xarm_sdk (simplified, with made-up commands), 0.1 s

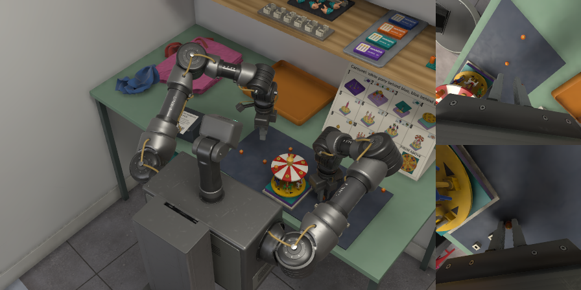R 518 -111 22, 0 0 -100, 90 -43 0, 16. L 543 166 158, 0 0 -100, 92 39 0, 22. Base. Camera -653 -635 1566, 53 46 -71, 61 -79 -5
right.set_servo_cartesian([518.2, -111.0, 21.6, -179.8, 0.0, 64.7])
right.set_gripper_position(123)
left.set_servo_cartesian([542.7, 166.0, 158.2, -179.9, 0.1, 113.0])
left.set_gripper_position(169)
base.move(0.0, 0.0, 0.0)

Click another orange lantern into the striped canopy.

right.set_servo_cartesian([518.2, -111.1, 21.9, -179.7, -0.1, 64.7])
right.set_gripper_position(3)
